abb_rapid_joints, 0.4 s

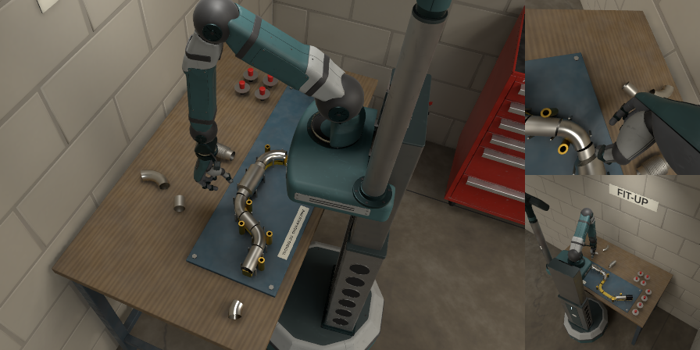R joints -8 49 126 4 -12, 366 52 970, -56 -20 -80, 75 27 -60, 27, tips 15 18 124, 16 75 125, 6 44 71. Torso joints 880. Base. Camera 14 849 2162, 16 -58 -80, -96 -27 0
MoveAbsJ [-8.1,49.5,126.4,3.9,-11.7], vmax, fine, tool0;
g_MoveTo 26.9;
Set_thumb [15.4,17.5,124.3];
Set_index [15.6,75.3,125.3];
Set_middle [6.3,43.6,71.4];
Set_torso [880.3];
Set_base [0.0,0.0,0.0];

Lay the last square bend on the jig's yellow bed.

MoveAbsJ [-7.2,55.8,103.7,20.4,-45.8], vmax, fine, tool0;
g_MoveTo 26.6;
Set_thumb [15.2,18.1,124.3];
Set_index [15.6,75.5,125.3];
Set_middle [6.3,43.6,74.2];
Set_base [0.1,0.0,0.0];
